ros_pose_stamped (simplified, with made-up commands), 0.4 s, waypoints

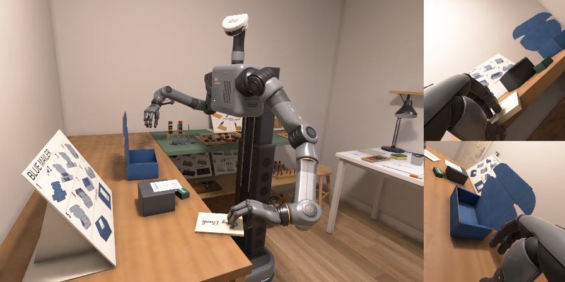R 404 -346 174, 12 14 -98, 70 69 18, 50, tips 17 14 123, 27 80 125, 6 80 124, -13 40 67. L 339 503 6, 61 -36 -70, -60 36 -71, 20, tips 17 -31 123, 25 -66 125, 6 -69 125, -14 -64 121. Base. Camera 728 1056 452, -45 -86 -25, -89 45 4
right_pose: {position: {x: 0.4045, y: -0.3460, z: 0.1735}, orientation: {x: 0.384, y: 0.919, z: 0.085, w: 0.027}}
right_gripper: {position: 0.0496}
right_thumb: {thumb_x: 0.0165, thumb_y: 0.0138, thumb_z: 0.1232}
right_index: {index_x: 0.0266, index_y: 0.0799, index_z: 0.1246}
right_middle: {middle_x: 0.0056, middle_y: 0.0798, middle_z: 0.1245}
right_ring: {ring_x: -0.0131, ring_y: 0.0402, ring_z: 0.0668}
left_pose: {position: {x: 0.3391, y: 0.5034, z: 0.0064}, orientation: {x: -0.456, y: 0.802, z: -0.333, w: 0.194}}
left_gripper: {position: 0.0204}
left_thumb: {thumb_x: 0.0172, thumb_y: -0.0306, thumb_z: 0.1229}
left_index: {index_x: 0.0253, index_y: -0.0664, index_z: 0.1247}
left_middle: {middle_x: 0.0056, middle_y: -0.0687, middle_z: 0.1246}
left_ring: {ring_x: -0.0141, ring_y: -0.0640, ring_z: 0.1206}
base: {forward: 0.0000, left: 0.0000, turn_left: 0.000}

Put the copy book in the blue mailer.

right_pose: {position: {x: 0.4050, y: -0.3459, z: 0.1734}, orientation: {x: 0.384, y: 0.919, z: 0.085, w: 0.027}}
right_thumb: {thumb_x: 0.0166, thumb_y: 0.0137, thumb_z: 0.1232}
right_index: {index_x: 0.0269, index_y: 0.0800, index_z: 0.1247}
right_middle: {middle_x: 0.0056, middle_y: 0.0797, middle_z: 0.1244}
right_ring: {ring_x: -0.0131, ring_y: 0.0399, ring_z: 0.0673}
left_pose: {position: {x: 0.3397, y: 0.5030, z: 0.0125}, orientation: {x: -0.460, y: 0.806, z: -0.325, w: 0.186}}
left_gripper: {position: 0.0000}
left_thumb: {thumb_x: 0.0191, thumb_y: -0.0461, thumb_z: 0.1187}
left_index: {index_x: 0.0243, index_y: -0.0572, index_z: 0.1224}
left_middle: {middle_x: 0.0056, middle_y: -0.0617, middle_z: 0.1226}
left_ring: {ring_x: -0.0141, ring_y: -0.0611, ring_z: 0.1196}
